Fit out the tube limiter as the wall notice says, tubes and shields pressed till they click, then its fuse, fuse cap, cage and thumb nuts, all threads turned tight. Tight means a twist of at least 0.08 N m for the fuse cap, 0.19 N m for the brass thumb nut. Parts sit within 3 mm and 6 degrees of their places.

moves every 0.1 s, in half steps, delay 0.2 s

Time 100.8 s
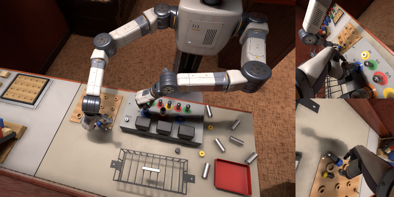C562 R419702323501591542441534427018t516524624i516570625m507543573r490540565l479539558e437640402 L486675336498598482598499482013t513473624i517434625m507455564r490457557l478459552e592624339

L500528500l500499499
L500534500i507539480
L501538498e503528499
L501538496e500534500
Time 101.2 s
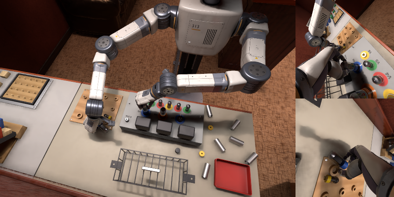C562 R419707323501591542441534427025t515519624i515575625m507543575r490540566l479539559e438641402 L486677336497598482598500482012t510472623i516434625m507455563r490457556l478458551e592625339

L503536497503500497500e503532499
Re499496502 L501516496e503518499
L501500498
L499500497
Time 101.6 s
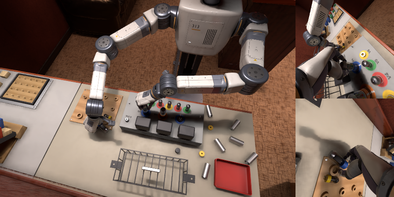C562 R419707323501591542441534427025t515519624i515575625m507543575r490540566l479539559e438642402 L486679336497598483598500482013t510473623i516435625m507455563r490457556l478458551e592629339

hold
hold
hold
hold
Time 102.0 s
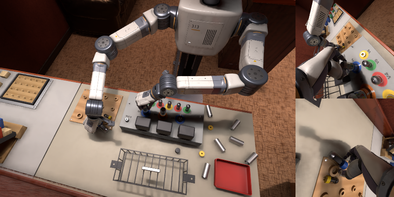C562 R419707323501591542441534427025t515519624i515575625m507543575r490540566l479539559e438641402 L486679336498599483598499482013t511473624i516435625m507455563r490457556l478458551e592629339

L500500500500490500500
L498500499500482500500
L498500499498478499500
L498500499498478499500
L499500497500478500500
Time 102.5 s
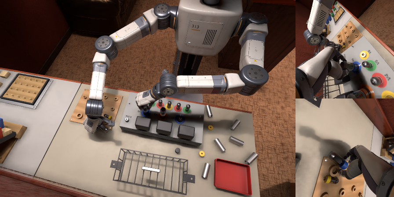C562 R419707322501591542441534427025t515519624i515575625m507543575r490540566l479539559e438641402 L486679336499599483599499489013t510473624i516435625m507455563r490457556l478458551e592628339

L500500500500478500500
hold
L500502500
L500502500501502498500
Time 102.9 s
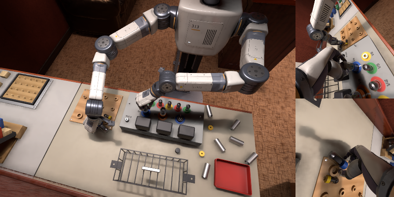C562 R419707323501591542441534427025t515519624i515575625m507543575r490540566l479539559e438641402 L486679336501598483600500503013t510473624i516435625m507455563r490457556l478458551e591626339

L500502500500504500500
L500502500500504500500
hold
hold
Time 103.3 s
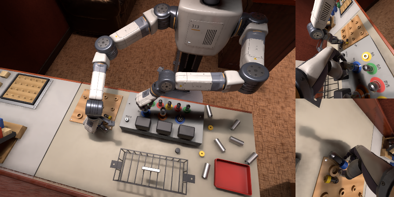C562 R419707323501591542441534427025t515519624i515575625m507543575r490540566l479539559e438641402 L486679336501598482600500502013t511473624i516435625m507455563r490457556l478458551e591626339

Rt500505500i500496500 Lt506470489i504530488
Lt502489497i501511497
Rt500505500i500496500 Lt500501500i500499500
Rt500504500i500496500 Lt500503500i499497500
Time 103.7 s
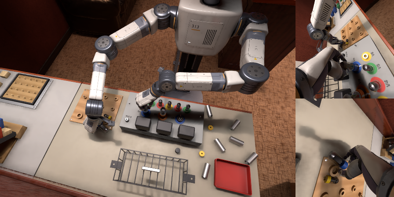C562 R419707323501591542441534427022t515522624i515573625m507543575r490540566l479539559e438641402 L486679336501598482600500502013t511473624i517435625m507455563r490457556l478458551e591626339

Rt500504500 Lt501504500i500495500
Rt500501500i500499500 Lt503512500i499487500m500501505r500500503l500502504
Rt500503499i500497499m500500499r500500499 Lt503510500m500502507r500501504l500501503
Rt501507498i501493498m500500497r500500497l500500498 Lt503506500i499495500m500501507r500502507l501502506
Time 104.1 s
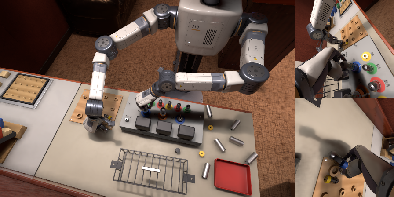C562 R419707322501591542441534427016t515525624i515570625m507543575r490540566l479539559e438641402 L486679336501598482600499502020t511478624i516430625m507455563r490457556l478458551e591626339

Rt501511498i501490498 Lt502500500m500500506l500500503
Rm500500497r500500497l500500497 Li500501500r500500503l500500503
R503496499i501490498m500500497r500500497 L501494498m500500503r500500502l500500502
R510470497498498499500i501489498m500500497r500500497l501501498 L503474497r500500502
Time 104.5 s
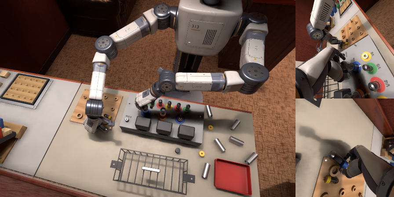C562 R419707322501591542441534427015t515527624i516569625m507543572r490540563l479539557e438641402 L486679336501598482600499502031t514485624i515422625m507457572r490459563l478460557e591626339

R523442496494498500500m500500497r500500497l501501498 L508452490502500505500
R557418491485496499500m500500497r500500497l500501498 L527434474510500521500r500501501l501500501
R592412487477494498500e480468531 L549430454516500538500e602516471
R618412481467490498500t500510497m500500497r500501498l500500498 L564438442522500551500l500501501e627540472
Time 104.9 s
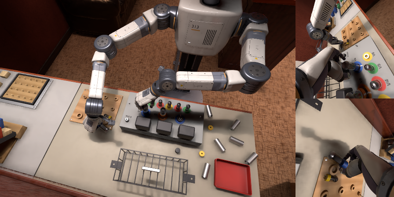C562 R421701322501592540442533425014t515527624i515568625m507544568r490540560l479540554e436638404 L486673335499599483600501502030t515485624i515422625m507457574r490459565l478460558e595624338

R625416480460488498500 L564450440524500556500
R624424481458486498500m500500497r500501498l500501498 L557460444526500556500
R621428483455486494500 L552464446524500558500
R624428481453484494500t501510498m500501499r499501499e497494509 L551468448524500558500
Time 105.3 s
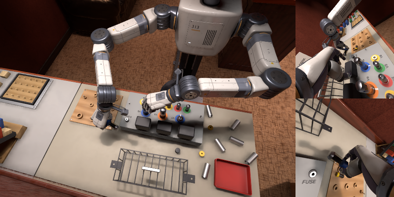C562 R443685318499598518447515416014t515527624i515568625m507544565r490541558l479541552e433634411 L496662325468595497594532504030t515485624i515422625m507457574r490460566l478461560e618635334

R626428482453486495500e499492502 L553472447524500558500
R626428480456486497500e504492489 L554472445526500556500
R626432482458486498500m500501499r500502499 L555472441526500556500
R620432480463488497500 L555468441523500553500
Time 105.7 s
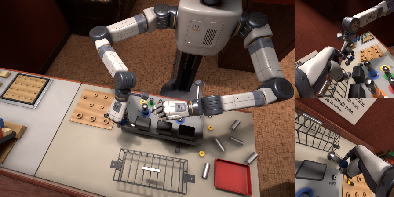C562 R466671313501599488456490411015t515527624i515568625m507544563r490542556l478542551e432633411 L505654316436576510576563512030t515485624i515422625m507457574r490460566l478461560e630655339

R611440481467490497500 L553470443519500547500
R591450484476492496500 L536478454515500535500
R568464489486494497500 L521486467509500522500
R536478494494498500500 L504494484505500510500
